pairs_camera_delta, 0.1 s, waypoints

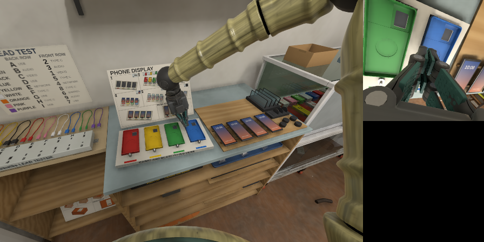R 14 0 697, 27 68 68, 92 -38 1, 1. Base. Camera 1391, 0 -76 -65

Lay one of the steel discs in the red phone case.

position x=-30 y=+5 z=-8 rotation rx=+0.1 ry=+0.9 rz=-0.3 grip=-1 | base forward=+0 left=+0 turn_left=+0.0
